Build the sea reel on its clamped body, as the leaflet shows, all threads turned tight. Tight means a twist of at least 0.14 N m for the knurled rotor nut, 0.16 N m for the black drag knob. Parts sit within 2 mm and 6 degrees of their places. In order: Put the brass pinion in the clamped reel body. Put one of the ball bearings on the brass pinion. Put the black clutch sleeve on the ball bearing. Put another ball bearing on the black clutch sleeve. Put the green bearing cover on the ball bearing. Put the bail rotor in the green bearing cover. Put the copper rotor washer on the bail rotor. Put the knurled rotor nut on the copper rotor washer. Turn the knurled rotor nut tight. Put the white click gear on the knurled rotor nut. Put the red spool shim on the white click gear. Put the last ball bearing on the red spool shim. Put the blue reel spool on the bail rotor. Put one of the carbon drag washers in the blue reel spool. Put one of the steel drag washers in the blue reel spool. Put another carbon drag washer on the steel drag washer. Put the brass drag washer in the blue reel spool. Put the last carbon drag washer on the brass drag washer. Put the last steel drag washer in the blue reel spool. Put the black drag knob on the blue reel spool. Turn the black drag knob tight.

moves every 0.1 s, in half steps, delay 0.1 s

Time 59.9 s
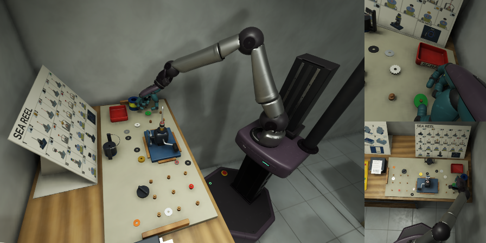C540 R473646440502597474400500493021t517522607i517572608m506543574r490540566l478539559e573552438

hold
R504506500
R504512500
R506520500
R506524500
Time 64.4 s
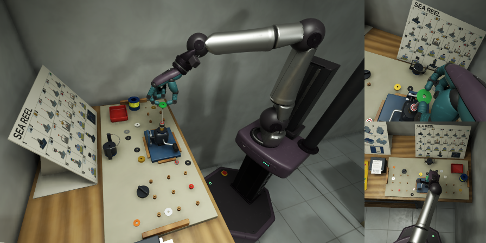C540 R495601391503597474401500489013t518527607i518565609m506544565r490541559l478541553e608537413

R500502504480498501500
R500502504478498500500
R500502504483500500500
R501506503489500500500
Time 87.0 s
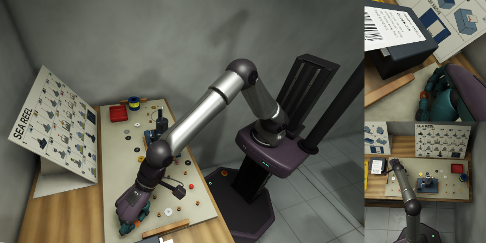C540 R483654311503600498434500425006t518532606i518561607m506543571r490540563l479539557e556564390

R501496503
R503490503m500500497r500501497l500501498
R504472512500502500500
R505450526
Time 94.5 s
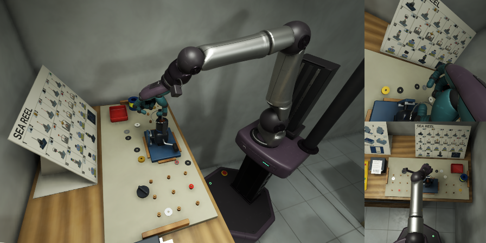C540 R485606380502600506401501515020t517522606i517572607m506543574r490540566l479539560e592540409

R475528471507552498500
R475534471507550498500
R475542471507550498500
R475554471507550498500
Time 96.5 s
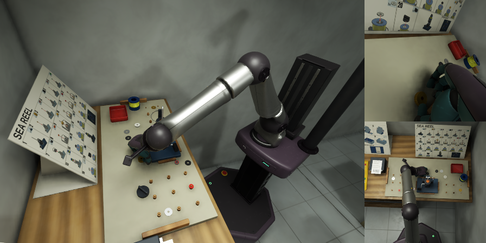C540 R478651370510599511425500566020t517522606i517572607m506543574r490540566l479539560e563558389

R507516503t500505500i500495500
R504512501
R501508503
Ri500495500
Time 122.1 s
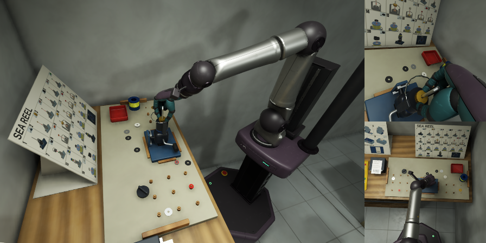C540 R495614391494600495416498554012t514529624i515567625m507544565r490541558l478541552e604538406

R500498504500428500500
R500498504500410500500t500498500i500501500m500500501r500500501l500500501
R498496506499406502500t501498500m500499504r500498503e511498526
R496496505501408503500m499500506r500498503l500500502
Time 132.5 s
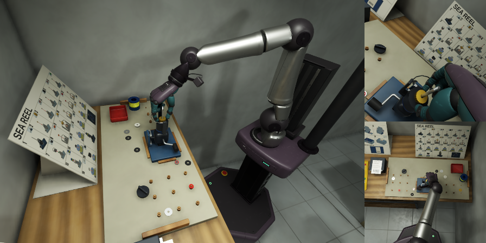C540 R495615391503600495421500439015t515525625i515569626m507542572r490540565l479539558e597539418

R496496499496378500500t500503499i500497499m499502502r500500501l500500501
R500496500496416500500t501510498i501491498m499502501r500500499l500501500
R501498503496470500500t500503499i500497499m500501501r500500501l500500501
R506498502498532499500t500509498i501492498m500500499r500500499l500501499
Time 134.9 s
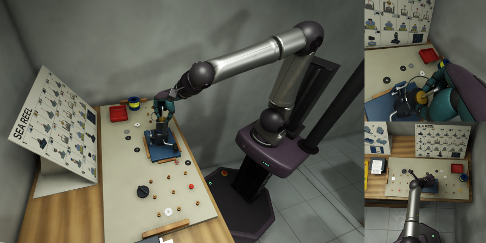C540 R495614391495600495418498557014t515526624i515568625m506543567r490540560l478540555e603538407

R501500503500476500500m500500505r500500502l500500503
R501500503500444500500r500500502l500500502
R500500504500418500500t500499500m500499503r500500502l500500502
R500498506499408502500r500500502
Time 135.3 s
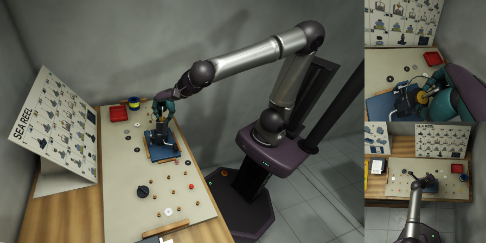C540 R496615391497600494408500539015t515526624i515569625m507543573r490539563l478540558e605537408

R498496506501406503500m500501501
R498496506500408504500r500501502l501499501e499500525
R496496505499406504500l501499501
R496496505499406504500e468506537
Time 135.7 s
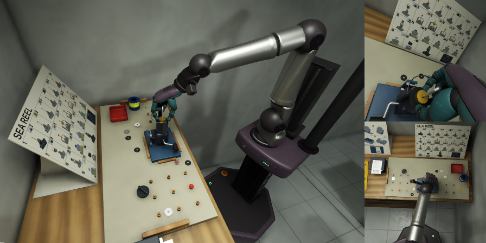C540 R496615391500600494400500497016t515525624i515569625m507544574r490540565l478540559e607537410

R495496502497398503500
R496496500497386501500
R496496499497374501500
R496496499497366501500
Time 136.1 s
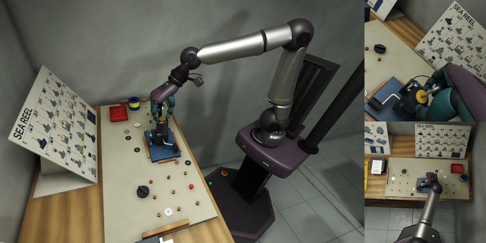C540 R495615391504600495421500438016t515525624i515569625m507544574r490540566l479539559e597539418

R498498499496380500500t500503500i500496500
R500498500496418500500
R502498501496472500500t500503501
R504498501498532499500t500502500i500497499
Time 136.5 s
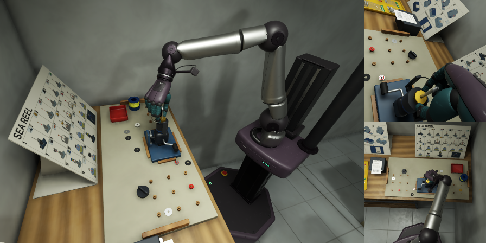C540 R494614391505600496460498408013t515527624i515566625m507544574r490540566l479539559e586543424

R506498502500582500500t501509498i501490497m500500498r500501498l500500498
R507500503500612500500t502517495i503483495m500500497r500500497
R507498503499624502500m500500497l501500497
R507498503499620502500m500500497r500500497
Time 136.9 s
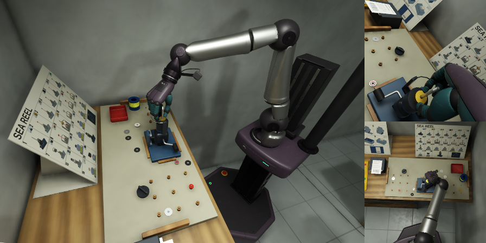C540 R495615391504600494423499437009t514530624i516564625m507544571r490540563l479539557e596539418

R507498503499610502500t503514496m500500497r500500497l501501498
R506498500499602502500t503512497i501487496m500500497r500500497l500500498
R504498500499596502500t504510498i501488497m500500497r500500497l500500498e536494467
R505498498499594502500t503508498i501489497m500500497l500500498
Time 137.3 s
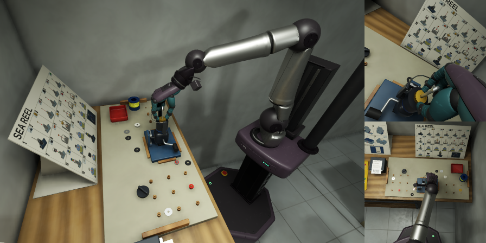C540 R495615392500600493401499488009t514530624i516564625m507544568r490540560l479540555e606537412

R505498498499594502500t503507498i501490497m500500497r500501497l500501498
R503498497501600503500t502505499i501492498m500500497l500501498
R503496497501600503500t502504499i501494498
R501496498503580503500t500501500i500497500m500500501r500500501l500499500
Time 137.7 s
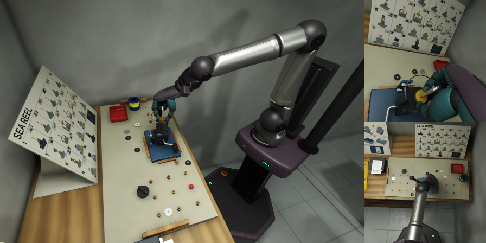C540 R496615391497600493407500538010t515530624i516565625m507544564r491541557l479541552e606537409

R501496498503548503500t500499500i500501500l500499501
R500498500501498503500t500497500i500503500r500499501
R499500502502452501500
R499500504500420500500
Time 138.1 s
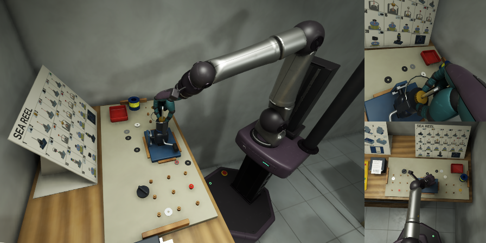C540 R495615391495600494412498548014t514527624i516568625m507544566r491540559l478540553e605537408

R499498504500408500500t501498500m500500503r500500502l501500502
R499496504499408502500m500500505l501499502
R499496504501408503500m499500506r499501505l500500505e496500522
R496496505500406504500m499500505r499500504l500500504
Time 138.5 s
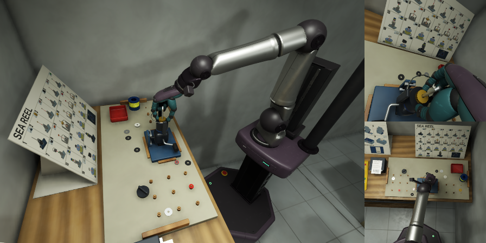C540 R496615391500600493400500501016t515526624i515569625m507544570r491540561l479539556e607537411

R494496504499404504500m500500502r500501503e467506536
R495496502499398504500m500500501r500500502
R496496500497386501500m500500501l500500501
R496496499497374501500r500500502
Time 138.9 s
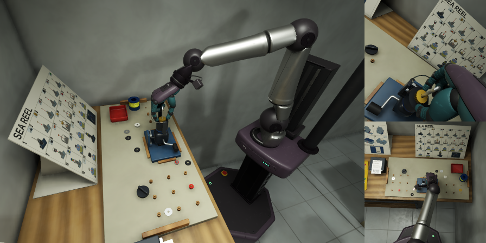C540 R495615391502600494413499451016t515525624i516569625m506543573r490540565l479539559e600538416

R497496497497366501500m500500501r500500501
R498496499496382500500t500503500i499496500m500500501r500500501
R500498500496422500500
R501498503498478499500t500501500i500499500
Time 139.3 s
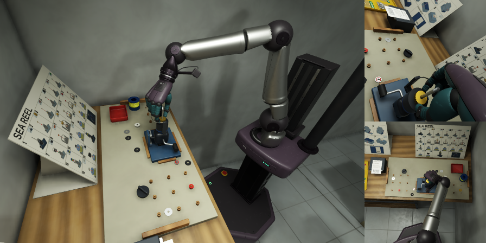C540 R494614391505600496454499411014t515527624i515567625m506543574r490540566l478539559e589542422

R504498501498538499500t500507499i501493498m500500499r500500499l501500499
R506498502500586500500t501515496i502485495m500500497r500500497l501500497
R507498503500614500500t502521494i503480493
R507498503499624502500t503519494m500500497r500500497
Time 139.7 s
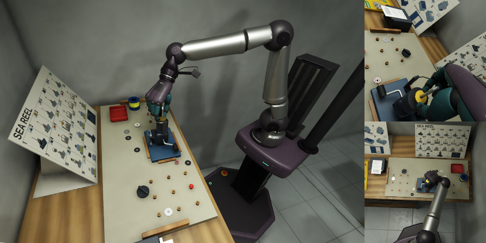C540 R494615391505600495439499421009t514530624i515564624m506543572r490540564l479539557e589542422

R507498503499618502500i503482494m500500497r500500497l501500498
R506498500499610502500t505515495i502484495m500500497l501501498
R507498498499602502500t506514496i502486496m500500497r500500497l500500498
R506496496499596502500t506512497i502487497m500500497r500500497l500500498e536494467
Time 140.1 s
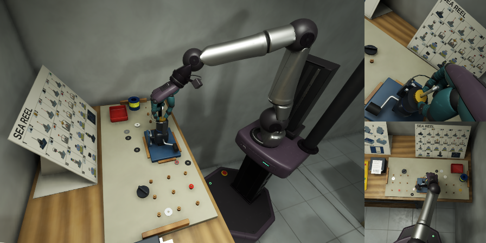C540 R495615392501600493403500477007t513532623i515564625m506543568r490540561l479540555e605537413

R504496495499592502500t506510497i502488497m500500497l500500498
R504498495501594503500t505508498i502490497m500500497r500501497l500501498
R502498494501600503500t505506499i501492498
R502496494503600503500t504504500i501495499
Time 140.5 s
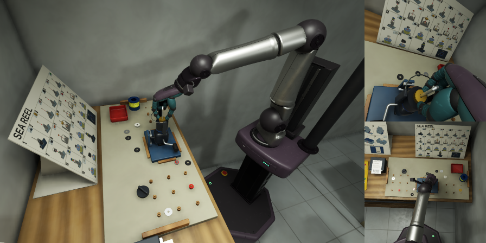C540 R496615392498600493404500526008t514531623i516565625m507544564r490541557l479540552e607537410

R500496496502578505500t501501500i500498500m500500501r500499501
R499496497503544503500t500499500i500501500l500499501
R498498499501492503500t500497500i500503500
R498500499500448500500
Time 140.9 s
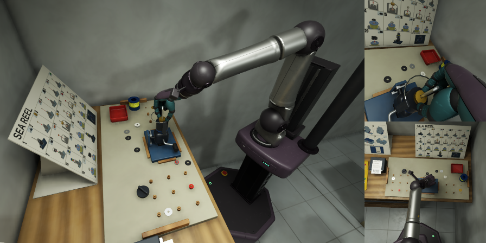C540 R496614391495600495415498553012t512529624i515567625m507543565r491540558l478540553e604538407

R499500502500418500500
R499498504500408500500
R498496506499408502500m500500501r500500501
R496496505499408502500t501498500m500500504r500500502l500500502e494500528
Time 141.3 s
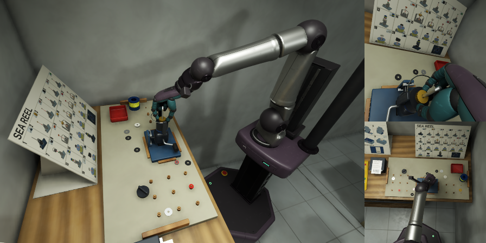C540 R496615391499600494402500518014t513528624i515568625m507544565r491540558l478539553e607537409

R496496505499406504500m500500506r500499503
R494496504499404504500m500500506r500501504l500500504e464506542
R495496502499394504500t501499500m500500505r500500504
R496496500497384503500m500500502r500501503l500500503
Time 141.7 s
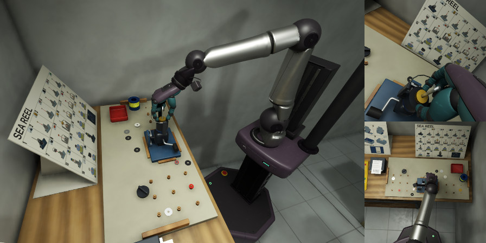C540 R495615391502600494407500463015t514526624i515569625m507543572r491540563l478539557e603538415

R496496499497372501500m500500502
R497496497497366501500r500500502l501500502
R498496499497386501500t501501500i500498500
R500498500496426500500t501508498i501492498m500500499r499500500l501500500
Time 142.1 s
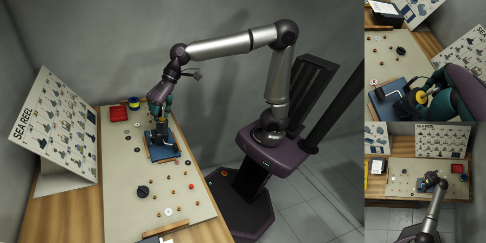C540 R494615391505600496449499414015t515525624i515568625m507543574r491540565l479539559e588542424

R503498503497484501500t501502500i500497500m500501500r499500501l500500501
R506498502498544499500t501509498i501491498m500500498r500501499l500500499
R507498503500590500500t501514497i502486496m500500497r500500497l500500497
R507498503500616500500t501516496i502484495l501500497
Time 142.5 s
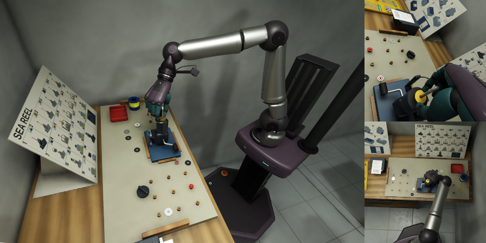C540 R494615391505600495444498417009t514530623i516564625m507543572r490540564l479539558e590541423

R507498503500622500500t503517495i502483494m500500497r500500497
R506498500499618502500t504516495i502484494m500500497r500500497l501501498
R506498500499608502500t505515496i502485495m500500497l500500498
R507498498499602504500t505513496i502486496m500500497r500500497l500500498
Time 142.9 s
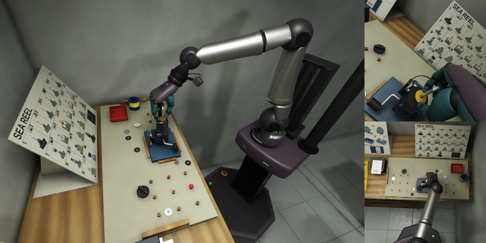C540 R495615392502600494406500466008t513531623i515564624m507543568r490540561l479540555e603538415

R505498498499596504500t505512497i502487497m500500497r500501497l500500498e535494464
R505498498499594502500t504511497i502488497m500500497l500501498
R504498495499596502500t503509498i502489497m500500497r500501498l500501498
R501498496501602503500t503507498i501491497m500501498l500501498
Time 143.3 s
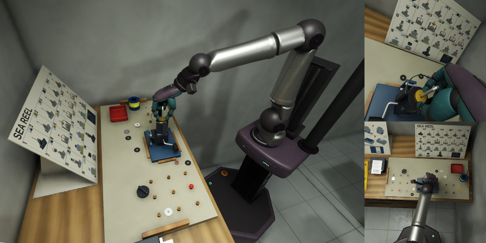C540 R495615392499600493400500508008t514531623i515565625m507543565r490541558l479540553e607537411

R501498496501598503500t502505499i501493498l500500499
R499496497503574503500t501501500i500498500m500500501l500500501
R499496497503546503500t500499500i500501500r500500501
Rt501498500i500503500
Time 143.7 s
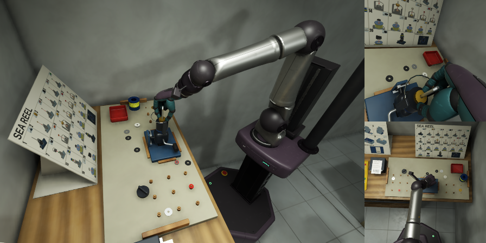C540 R496614391495600495416499554011t513529624i515566625m507544564r490541557l478541552e604537407

hold
hold
R502500501500502500500t501500500
hold
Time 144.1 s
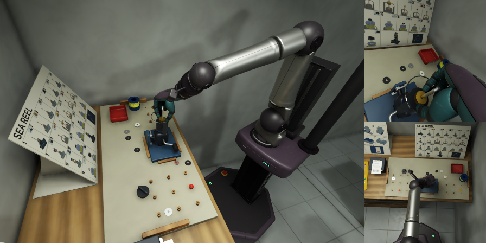C540 R495614391494600496418498557014t513527624i515568625m507544565r490541558l478541553e603538407

hold
R499500502500468500500
R499500504500438500500
R500498504500412500500
R500498506499406502500
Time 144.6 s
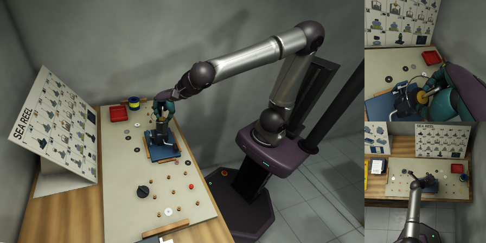C540 R495615391496600495409499542014t514527624i515568625m507544565r490541558l478541553e606537409

R498496506499406502500m500500501r500500501l500499501
R496498505499408502500e494502526
R494496504499406504500
R494496504499404504500t501499500m500500504r500500502l501500502e465506540
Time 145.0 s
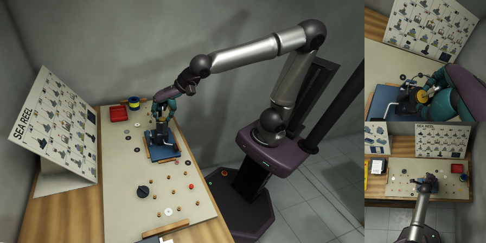C540 R496615391500600494400500500014t514527624i515568625m507544565r490541559l478540554e607537411

R497496503497396503500t501498500m499500506r500498503l500500503
R496496500497384503500m499500506r500498503l500500503
R496496499497374501500m500500505r500499503l500500503
R496496499497366501500m500500502
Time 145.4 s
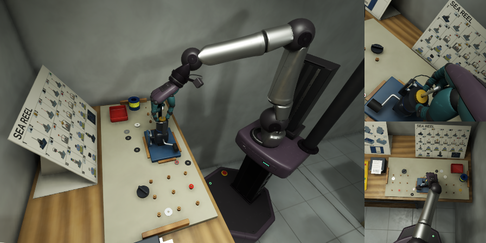C540 R495615391503600495418500442015t515526624i515569625m506543571r491539562l478540557e596539419

R498496499496386500500m500500502r499501503l501499502
R500498500496426500500t501507499i501493499m500501500r499501501
R504498501496484499500t501500500i500499500m500500501r500501502
R506498502498544499500t501508499i501492498m500500499r500501500l500500499
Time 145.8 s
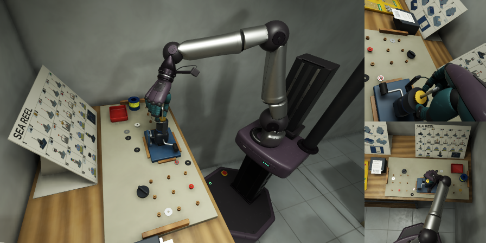C540 R494615391505600496460498408012t515528623i516566625m506544573r490540565l479539559e585543425

R506498502500590500500t501514497i502486496m500500497r500500497l501500497
R507498503500618500500t501509498i501491498m500500497r500500497
R507498503499624502500t502510497i501490497m500500497r500500497
R507498503499618502500t503512497i501489497m500500497r500500497l501500498
